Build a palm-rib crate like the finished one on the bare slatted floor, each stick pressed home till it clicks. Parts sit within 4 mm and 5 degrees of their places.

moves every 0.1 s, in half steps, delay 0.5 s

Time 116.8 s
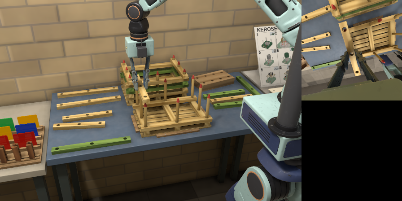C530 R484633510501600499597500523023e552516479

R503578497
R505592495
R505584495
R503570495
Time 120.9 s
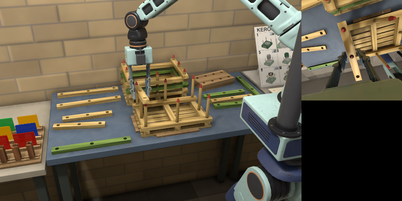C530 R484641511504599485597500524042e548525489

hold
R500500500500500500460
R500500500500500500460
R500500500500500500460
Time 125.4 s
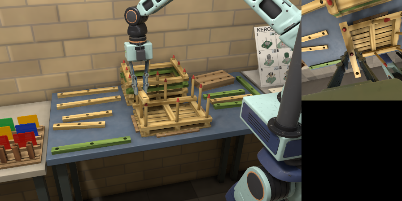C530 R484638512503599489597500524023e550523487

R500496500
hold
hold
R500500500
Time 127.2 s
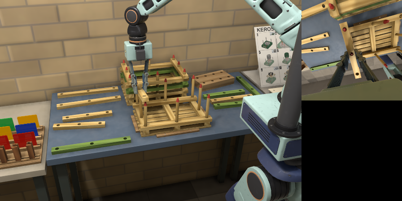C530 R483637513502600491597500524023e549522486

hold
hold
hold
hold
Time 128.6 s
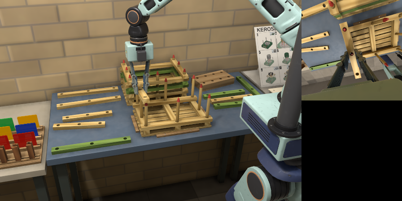C530 R484637511501600495597500524023e550520483

R501498496
hold
hold
R500500500
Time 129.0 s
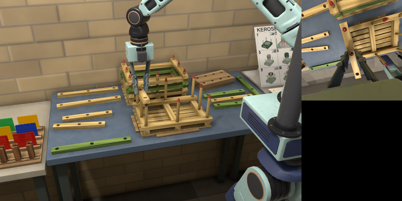C530 R484637510501600497597500524023e551518482

R499502504
R498502508498500500500
R498500508
R498498510
R498496510
hold
R500494502504500501500
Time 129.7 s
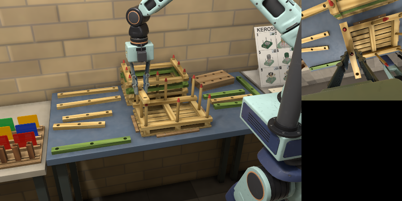C530 R484637510501600496597500524023e551519482

R500496502504500501500
R500496500506500501500
R500496500
R500494500504500501500
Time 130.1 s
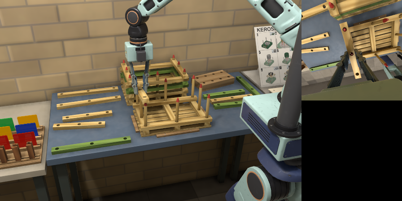C530 R484637512501600495597500524023e550520484

hold
hold
hold
hold
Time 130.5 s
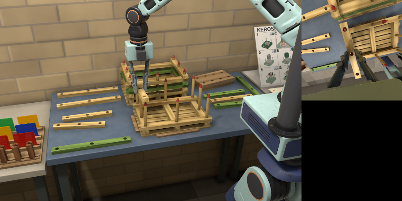C530 R484637512500600498597500524023e550519482

hold
R502500499504500501500
R503498497506500501500
R501496494506500501500
R501496494504500501500
R501498494504500501500
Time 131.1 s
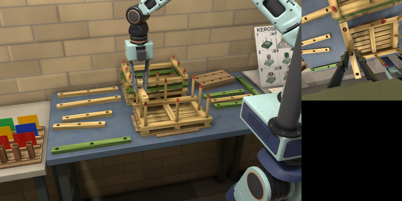C530 R484636512500600500597500524023e551518481

R501498494504500501500
R502498492
R500498492
R502500492
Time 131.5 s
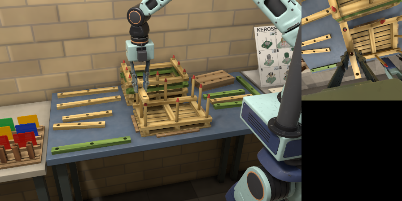C530 R484636512499600503597500523023e551517479

R502500492
R501502494
hold
hold
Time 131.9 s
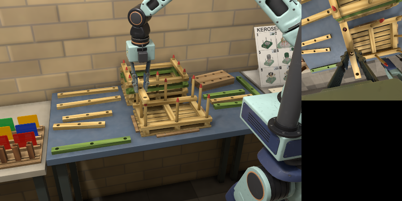C530 R485635510499600506597500523023e552515477

hold
hold
R500500502
R499500504
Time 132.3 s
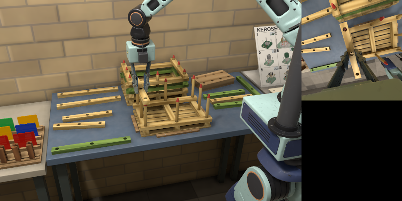C530 R485635509498600506597500523023e552515476

R499500506500502500500
R499500506
R499502504502500500500
R501504502
R500506500504500501500
R500508500
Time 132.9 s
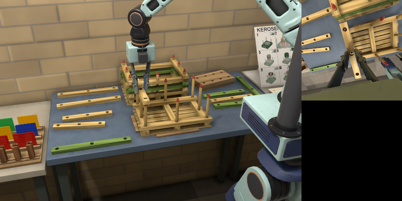C530 R485635509499600505597500523023e552515477

R500504498502500500500
hold
hold
R500500500
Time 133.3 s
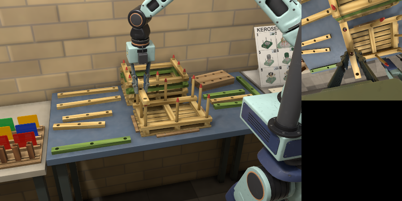C530 R485636510498600506597500523023e552515477

hold
hold
R498506500502500500500
R498514500506500501500
R500524498
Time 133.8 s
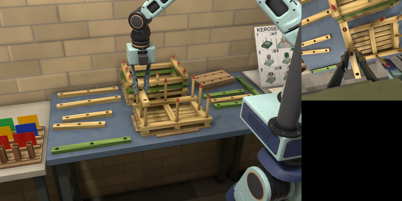C530 R485637510498600508597500523023e551515476

R500532498
R500544500
R500552500
R500554500
R500552500
R500548500
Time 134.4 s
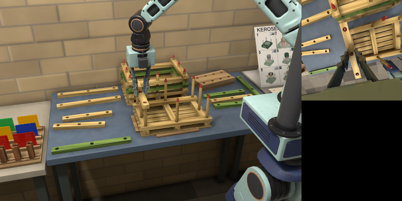C530 R484640510497599510597500523023e550516475

R500540500
R498528500
R500520500
R500510500
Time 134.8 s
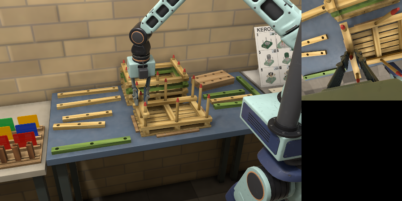C530 R485651510498599510597500523023e545522476

hold
hold
R500502498500500500510
R500502498500500500509
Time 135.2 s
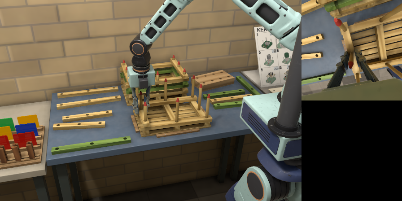C530 R484660510498599511597500523023e542527478

hold
hold
R500484502
R500460502
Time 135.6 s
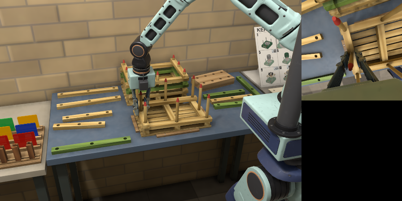C530 R484661510497599511597500523023e541527478

R500430500
R500406500
R503394503500502500500
R511392505500506500500
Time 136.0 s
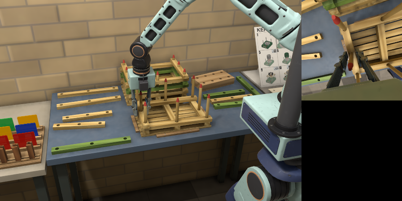C530 R485661510498599511597500523032e541527477

R532402514498514500500
R557422527498524500500
R576448535499532498500
R583470537497536497500
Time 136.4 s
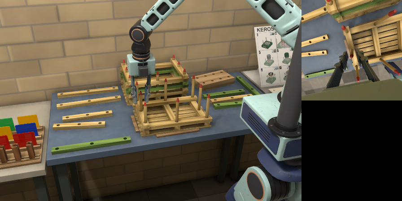C530 R484644510497599511597500523032e547519475

R587486538496538499500
R587494540496538499500
R587502538496538499500
R585508538498538500500
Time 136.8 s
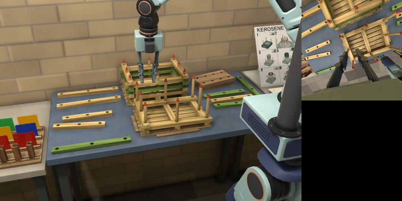C530 R494624514498599510600501509032e559508472

R587510540498538500500
R587512540498538500500
R585516540498536500500
R585520538498536500500
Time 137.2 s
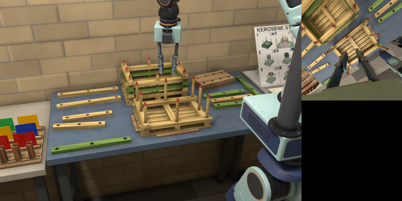C530 R513621522501600508598501480032e569502473

R587522538498538501500
R587522538498538501500
R587526538498538501500
R587530538498538501500
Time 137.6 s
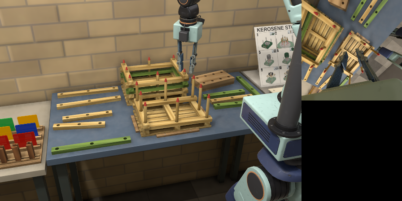C530 R530623530502600506590501456032e575499475

R585534540498536501500
R587540540500538500500
R585548538500538500500
R583556537500536502500
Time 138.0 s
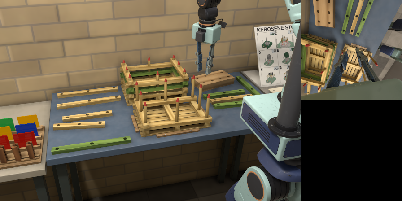C530 R551629539502600503571500429032e579499479

R574568535500532502500
R563582528500526502500
R543582519500518502500
R522568510502510500500
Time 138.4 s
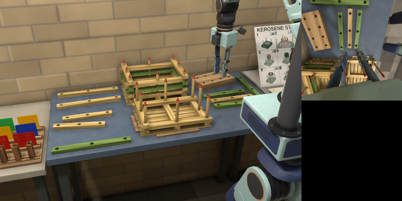C530 R570637547502600501547500412032e582502487

R509544504
R502518500
R500502500500500500500
hold
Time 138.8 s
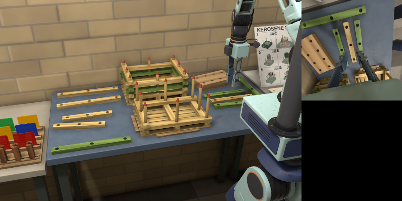C530 R586653554500600499526499404032e584510502

hold
hold
R500512500
R500524500500502500500
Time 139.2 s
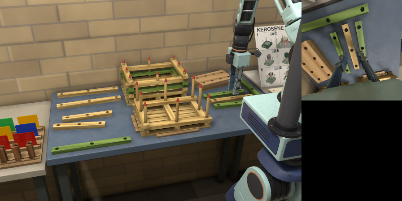C530 R588661555500600500523500403032e584516510

R500526500
R498522500
R499520498
R500520500
R502524500
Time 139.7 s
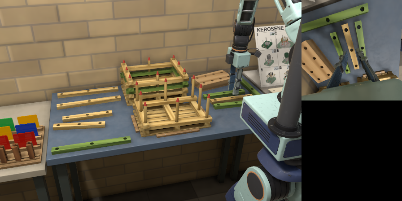C530 R588662555500600500523500403032e584516510

R500524500
R500514500
R500504500
hold
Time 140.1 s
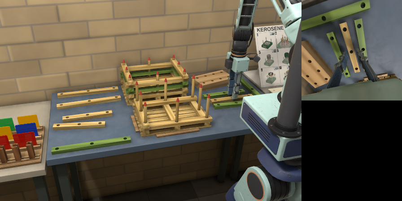C530 R587667555500600500523500403032e584520513

hold
R500500500500500500468
hold
hold
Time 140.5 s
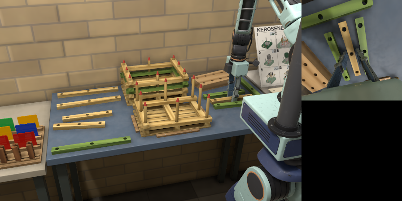C530 R588671555500600500523500403032e584523516

hold
hold
hold
hold
hold
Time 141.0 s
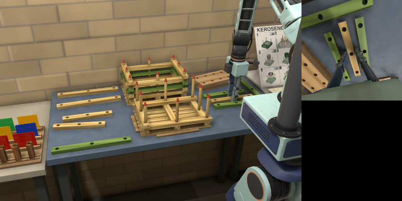C530 R588671555500600500523500403024e584523516

R498476500
R497450497500496500500
R488430491500486500500
R478422482500476500500
R470430478498468500500
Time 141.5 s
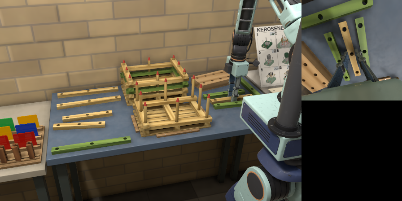C530 R588671555500600500523500403023e584523516

R469444476498466500500
R468456478498466500500
R467462475500464500500
R465466475500464500500
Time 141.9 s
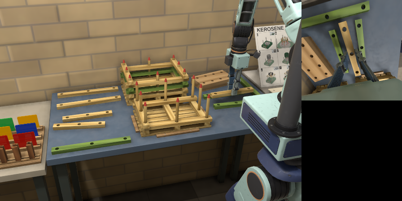C530 R586660554500600500530500404023e584516510

R465470475500464500500
R467472475498464500500
R467472477500466500500
R467474477500466500500
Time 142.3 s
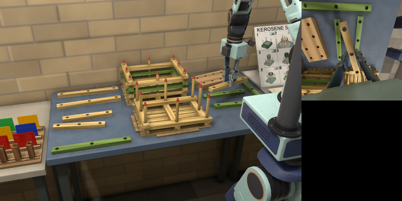C530 R579648548500600500553500415023e584507499

R467476475500464500500
R467478475498464500500
R465478475498464500500
R465478477500466500500
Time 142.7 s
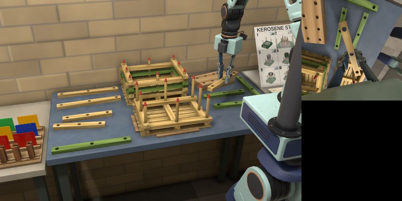C530 R571641543500600499575500433023e585502491

R467480475500466500500
R467480475500464502500
R467482475498466501500
R469484476498466500500
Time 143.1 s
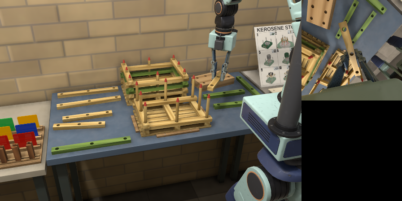C530 R564636537500600499590499456023e586499486

R467484477500464500500
R465488477500464500500
R467494475500466500500
R472506481500472502500
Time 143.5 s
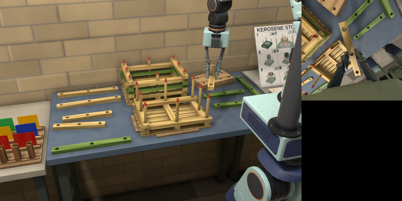C530 R556631532500600500598500482023e587497481

R481516487500480502500
R490514491500488500500
R497506497500496500500
hold
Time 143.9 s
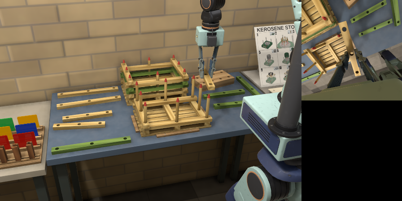C530 R549628527501600499600500509023e587496478

hold
hold
R500498500
hold
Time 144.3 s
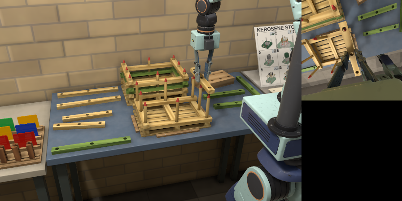C530 R545631524500600499597500522023e585497479

hold
R500510500
R498518500
R498522500
R500522498
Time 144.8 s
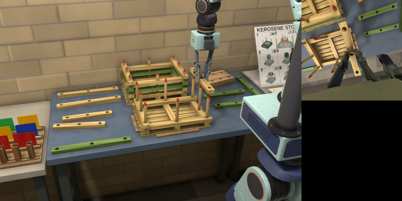C530 R545631524500600499598500522023e585497479

hold
R500502500
R500500500
hold
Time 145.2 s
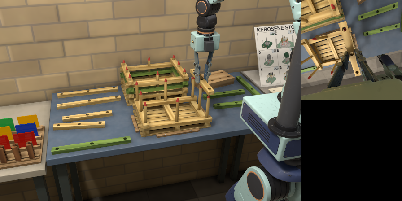C530 R545633524500600499598500522023e584498480

hold
hold
R500514500
R500532500
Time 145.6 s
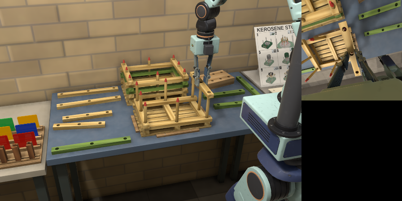C530 R545636524500600499598500522023e583499482

R500546500
R500554500
R500558500
R502560500
R502556500
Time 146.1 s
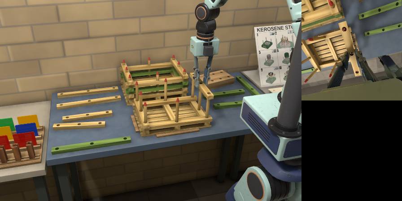C530 R545638524500600499598500522023e582499482

R500546502
R500534502
R500522500
R500512500
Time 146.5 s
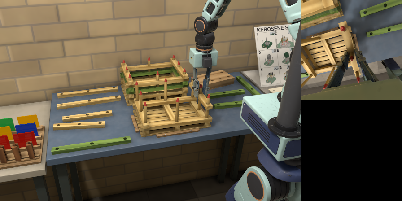C530 R545650524500600499598500522023e576505489

hold
hold
R500500500500500500514
hold
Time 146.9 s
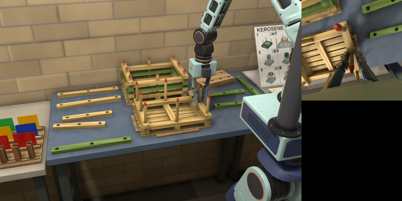C530 R545660524500600499598500522023e571511495

hold
hold
R500488500
R500464500
R502438499
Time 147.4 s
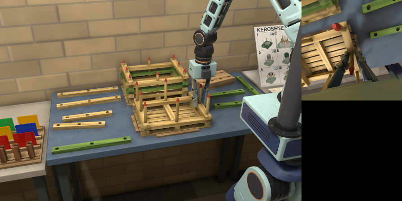C530 R545660524500600499598500522025e571511496

R502414500
R500402500
R500396500
R516414512
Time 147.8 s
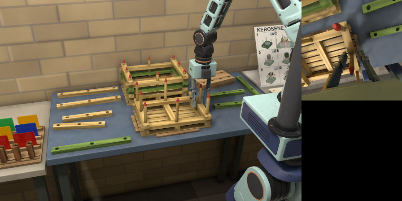C530 R545659524500600499598500522037e571511495

R541442533
R564478547
R577508556
R580526559
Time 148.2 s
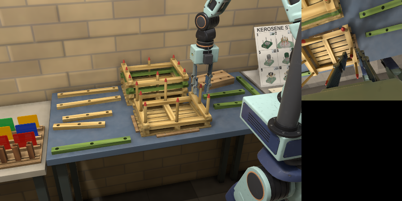C530 R545645524500600500598500522037e580501485

R580534559500498498500
R578534559
R579536557
R579538557
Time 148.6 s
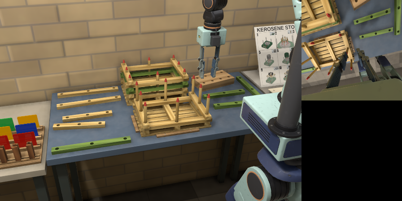C530 R553629530500600499598501522037e589496480

R579540557
R579540557
R577540556
R577542556
